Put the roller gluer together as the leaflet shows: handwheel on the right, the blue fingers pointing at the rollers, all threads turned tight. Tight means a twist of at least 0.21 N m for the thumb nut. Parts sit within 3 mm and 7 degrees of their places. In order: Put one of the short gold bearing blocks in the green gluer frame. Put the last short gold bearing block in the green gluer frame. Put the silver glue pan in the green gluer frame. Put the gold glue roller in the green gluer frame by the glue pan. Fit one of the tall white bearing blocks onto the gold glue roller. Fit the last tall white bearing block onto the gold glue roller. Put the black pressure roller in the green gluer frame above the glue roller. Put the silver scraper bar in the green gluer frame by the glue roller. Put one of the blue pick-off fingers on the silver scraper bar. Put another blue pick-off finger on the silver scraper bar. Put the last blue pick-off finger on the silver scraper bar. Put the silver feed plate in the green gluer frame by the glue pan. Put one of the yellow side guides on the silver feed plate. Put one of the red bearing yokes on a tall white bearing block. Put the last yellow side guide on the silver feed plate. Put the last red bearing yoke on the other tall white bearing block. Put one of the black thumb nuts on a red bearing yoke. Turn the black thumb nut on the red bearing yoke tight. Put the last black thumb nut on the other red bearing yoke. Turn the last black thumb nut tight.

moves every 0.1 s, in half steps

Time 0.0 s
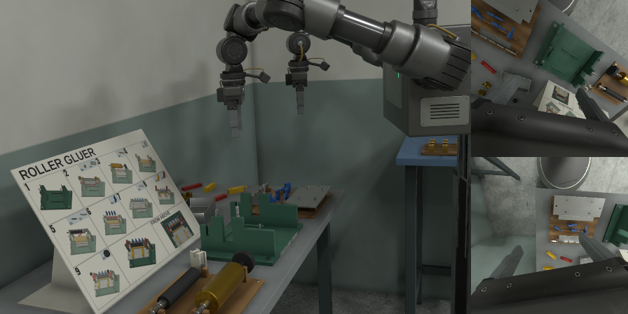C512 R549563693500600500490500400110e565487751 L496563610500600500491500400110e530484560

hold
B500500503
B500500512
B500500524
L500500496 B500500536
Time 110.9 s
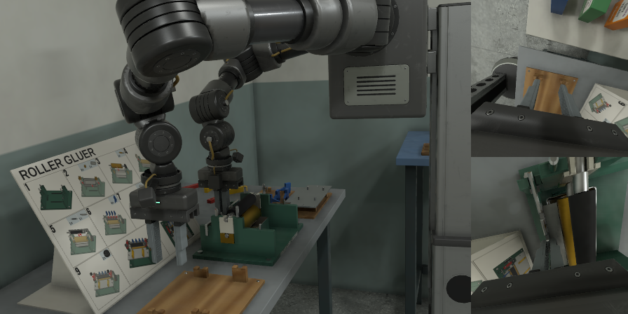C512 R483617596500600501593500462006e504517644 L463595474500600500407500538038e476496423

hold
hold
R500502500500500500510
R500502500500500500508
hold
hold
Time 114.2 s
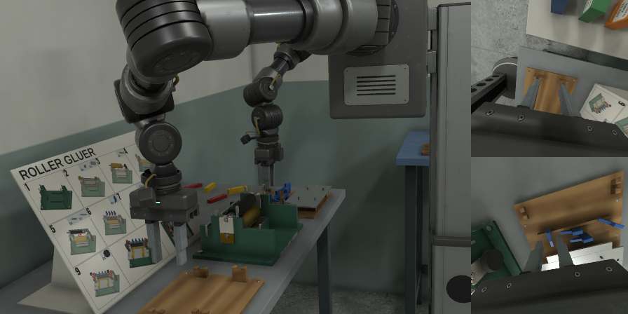C512 R518615655497600502542500591026e549507693 L463595474500600500407500538038e476496423

hold
hold
hold
hold
R497512501e494502498
R496524500
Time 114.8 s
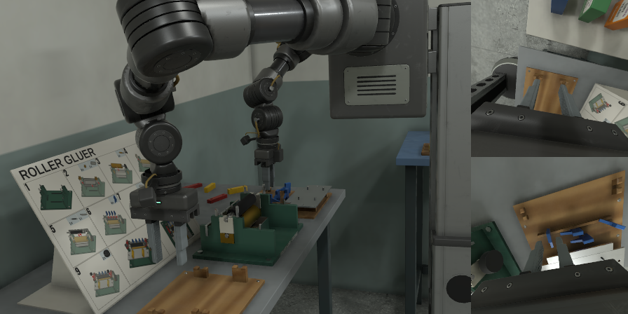C512 R517616655497600502542500591026e549508692 L463595474500600500407500538038e476496423

R496532500e500528496
R497536501e506538496
R499530502
R500520500
R498510499
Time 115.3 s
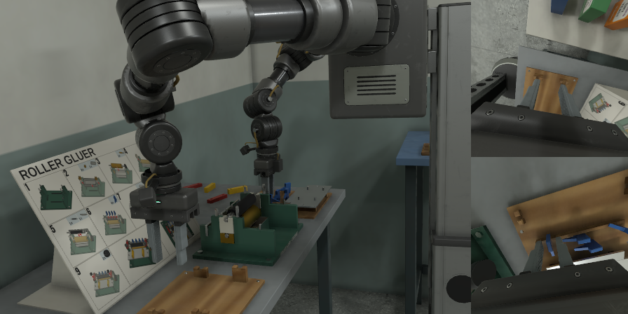C512 R517624656497600502542500591026e549514691 L463595474500600500407500538038e476496423

hold
hold
R500498500499500502474
hold
hold
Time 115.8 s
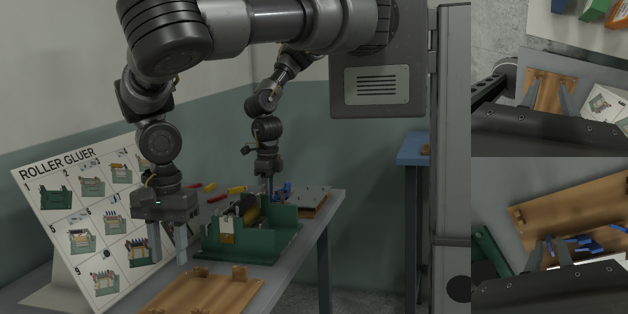C512 R517624656496600501542500591020e549514691 L463595474500600500407500538038e476496423

hold
hold
hold
hold
hold
R503482499
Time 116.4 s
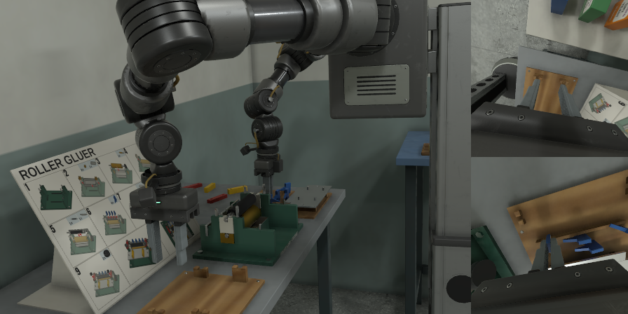C512 R517623655496600501542500591007e549514691 L463595474500600500407500538038e476496423

R503458499
R501432496
R497414490
R487410472501498498500
R473416453
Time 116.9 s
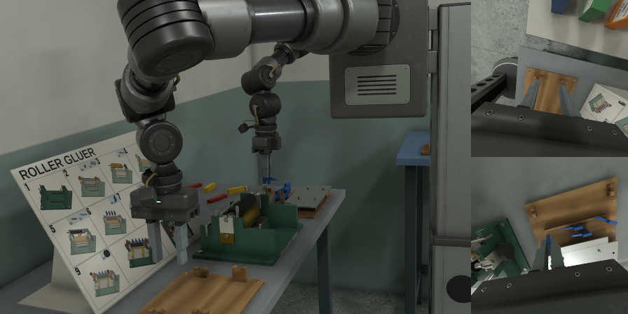C512 R515603651496600501541501591007e550504693 L463595474500600500407500538038e476496423

R458436435e425458461
R448456421500498496500
R441470407
R435476399499498497500
R438480402
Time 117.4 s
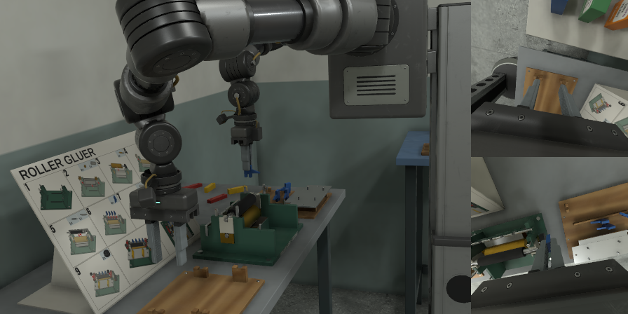C512 R500593628499600501540500592007e527497679 L463595474500600500407500538038e476496423

R441484406498498499500e420490421
R449498419498498499500e435498427
R457516431498498499500e448512434
R469540450
R480558469500498500500
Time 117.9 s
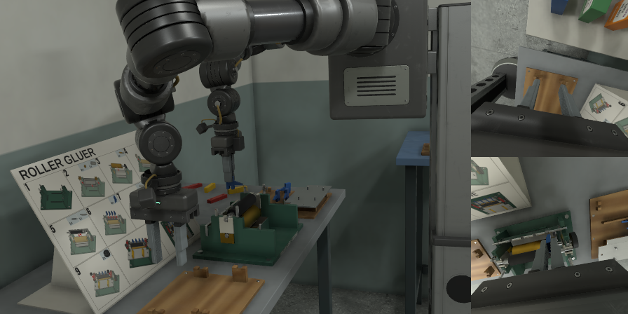C512 R488598610500600500538500592007e510499660 L463595474500600500407500538038e476496423

R490554486
R497538497
R500518500
hold
hold
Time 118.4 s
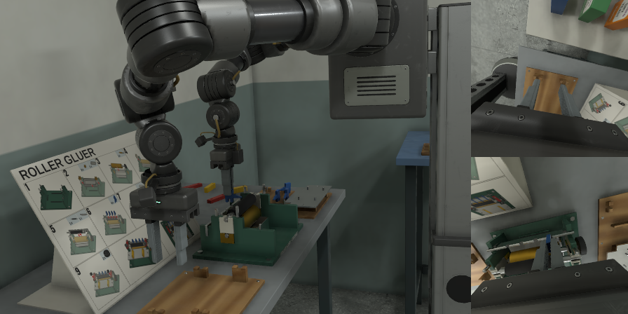C512 R487605608500600500538500593007e509506657 L463595474500600500407500538038e476496423

hold
R499500502
hold
hold
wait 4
R502502501
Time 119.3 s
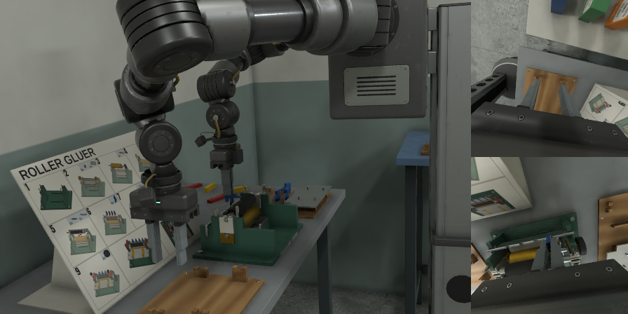C512 R487605609500600500538500593007e509506657 L463595474500600500407500538038e476496423

R504506500
R507508498
R505510498
R503510499
R500512500
